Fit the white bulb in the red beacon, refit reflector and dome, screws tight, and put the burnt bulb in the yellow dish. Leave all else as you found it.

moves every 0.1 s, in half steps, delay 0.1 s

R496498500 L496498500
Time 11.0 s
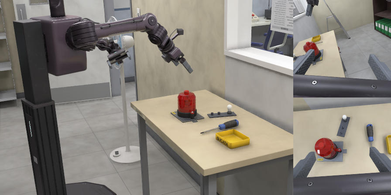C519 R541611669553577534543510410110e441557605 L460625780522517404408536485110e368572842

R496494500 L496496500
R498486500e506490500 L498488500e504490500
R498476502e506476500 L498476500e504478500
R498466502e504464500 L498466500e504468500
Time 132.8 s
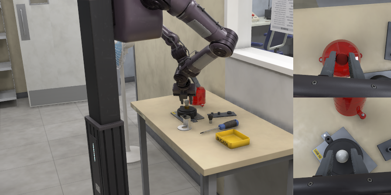C519 R547665703514583554597500475049e572572604 L566654740546589508517500402025e482541758

hold
R499492492
R497480486500500500492
R494464471
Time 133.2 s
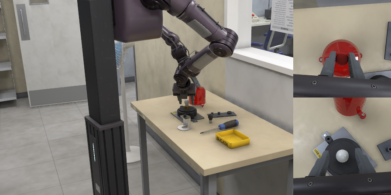C519 R546664702514583554597500475052e573571603 L566654740546589508517500402025e482541758

R491452457
R487450439
R484454419498500502500
R483464406
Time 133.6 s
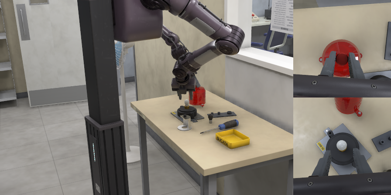C519 R544654692514583554597500475044e579566591 L566654740546589508517500401025e482541758

R481474402
R481484400498500500500
R484490398496500502500
R485498407
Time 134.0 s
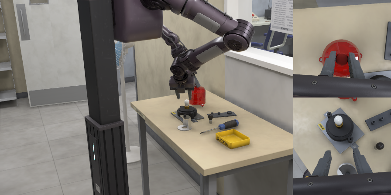C519 R540648670513584552597500475044e582560576 L566654740546589508517500402025e481541758

R486504419e494484441
R490512443e487498455
R494516469498500500500e486506473
R497512488
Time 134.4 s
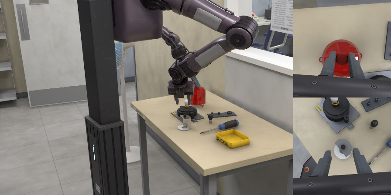C519 R538650655513585552597501475044e580558566 L566654740546589508517500402025e482541758

hold
hold
hold
R500510504
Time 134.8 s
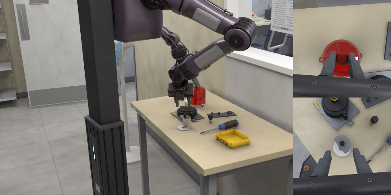C519 R538651654513585551597500475044e579559566 L566654740546589508517500402025e482541757

R501522512
R502534520
R504542526
R504544526502500500500
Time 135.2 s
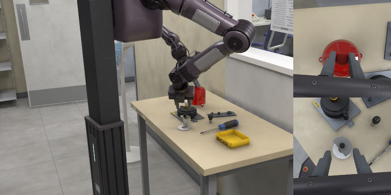C519 R539656657513585551597500475044e579561569 L566654740546589508517500402025e482541757

R504538522
R503530518
R503522512
R502510504
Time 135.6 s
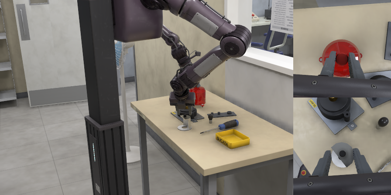C519 R540665663513585552597501475044e577567576 L566654740546589508517500402025e482541757

R498502500
hold
R498500498500500500460
R498500498500500500460
R498500498500500500460
hold
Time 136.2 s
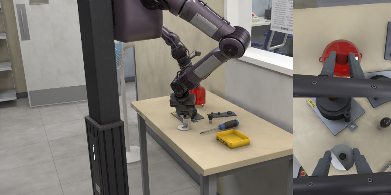C519 R540666664513585552597501475044e577567576 L566654740546589508517500402025e482541757

hold
R500498498500500500463
hold
hold
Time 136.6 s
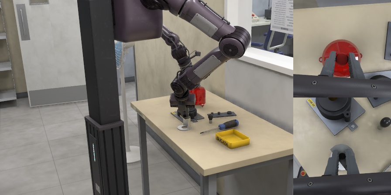C519 R540666664512585551597501475013e577567576 L566654740546589508517500402025e482541757

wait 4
R498488498
R498474500
R501454512
R504438526
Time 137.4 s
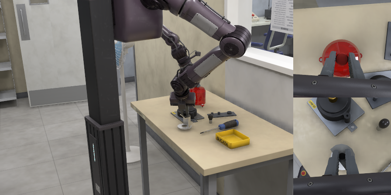C519 R540662664512585551597501475012e578565575 L566654740546589508517500402025e482541757

R509432547
R511432565
R512436577
R512442583
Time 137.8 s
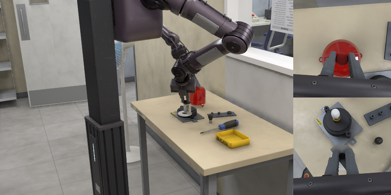C519 R543648676513585552597501475012e580564580 L566654740546589508517500402025e482541757

R514452587
R515464587
R512484579
R509500565
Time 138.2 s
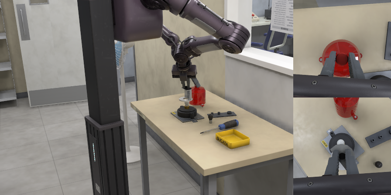C519 R546638696512585551597501475012e578567595 L566654740546589508517500402025e482541757

R505512536500500500500
R503520510
R500514498
hold
